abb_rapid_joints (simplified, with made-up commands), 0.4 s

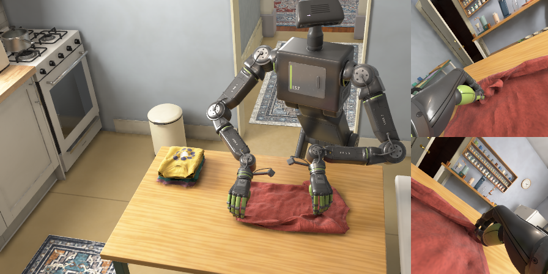R joints 50 25 -82 81 -25 -40 93, 622 -43 27, 56 15 -81, 78 23 58, 0, tips 18 47 121, 22 59 126, 4 54 124, -12 51 122, -27 54 109. L joints 29 35 -60 113 -16 -94 95, 489 204 41, 37 10 -92, -74 -57 -36, 0, tips 13 -44 125, 17 -55 126, 1 -51 127, -13 -47 122, -28 -49 109. Torso joints 441. Base. Camera 1804 674 1352, -67 -48 -56, -53 84 -9
T_ROB_R: MoveAbsJ [50.3,25.5,-82.5,80.9,-25.2,-40.5,92.6], v10, fine, tool0;
T_ROB_R: g_MoveTo 0.0;
T_ROB_R: Set_thumb [17.7,47.5,120.7];
T_ROB_R: Set_index [22.2,59.2,125.8];
T_ROB_R: Set_middle [4.0,54.1,124.4];
T_ROB_R: Set_ring [-12.2,51.5,121.9];
T_ROB_R: Set_little [-27.4,53.6,108.8];
T_ROB_L: MoveAbsJ [28.8,35.4,-60.0,113.1,-16.4,-94.1,95.1], v10, fine, tool0;
T_ROB_L: g_MoveTo 0.0;
T_ROB_L: Set_thumb [13.2,-43.7,125.2];
T_ROB_L: Set_index [16.7,-55.4,126.4];
T_ROB_L: Set_middle [1.2,-50.6,126.6];
T_ROB_L: Set_ring [-13.0,-47.2,122.0];
T_ROB_L: Set_little [-27.7,-48.8,109.1];
Set_torso [441.1];
Set_base [0.0,0.0,0.0];

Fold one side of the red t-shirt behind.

T_ROB_R: MoveAbsJ [49.4,26.2,-82.1,82.0,-27.1,-40.8,93.7], v20, fine, tool0;
T_ROB_R: Set_thumb [18.8,63.8,112.5];
T_ROB_R: Set_index [19.6,43.7,119.4];
T_ROB_R: Set_middle [4.8,49.4,122.2];
T_ROB_R: Set_ring [-12.2,51.4,121.9];
T_ROB_L: MoveAbsJ [26.6,35.3,-61.6,115.2,-20.3,-95.5,96.9], v50, fine, tool0;
T_ROB_L: Set_thumb [19.1,-77.3,110.0];
T_ROB_L: Set_index [19.9,-35.9,118.3];
T_ROB_L: Set_middle [4.4,-40.1,121.2];
T_ROB_L: Set_ring [-13.0,-47.1,122.0];
T_ROB_L: Set_little [-27.6,-49.1,109.0];
Set_base [0.0,0.1,0.0];
